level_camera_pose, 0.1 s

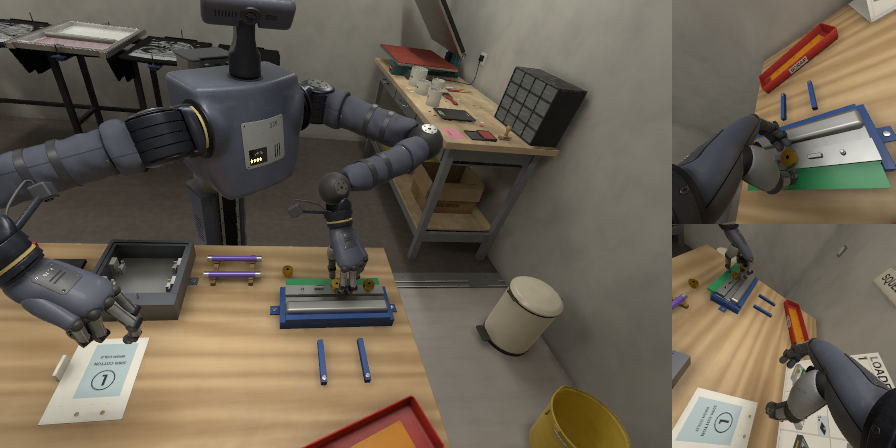R -281 469 295, 0 100 0, 100 0 -8, 62, tips 15 8 125, 24 86 125, 6 86 125, -10 40 66, -22 39 60. L 83 600 544, -1 100 0, -47 -1 88, 34, tips 15 -22 125, 24 -71 125, 7 -71 125, -10 -40 66, -22 -39 59. Base. Camera 670, 8 61 78, 99 -13 0
R430617324500600500600500492062t500500500i500500500m500500500r500500500l500500500 L521650386499600500453499588034t500500500i500500500m500500500r500500500l500500500 B500500500

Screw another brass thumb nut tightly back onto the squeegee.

R430617324500600500600500492063 L521650386500600500416500555034t500499499l501500501
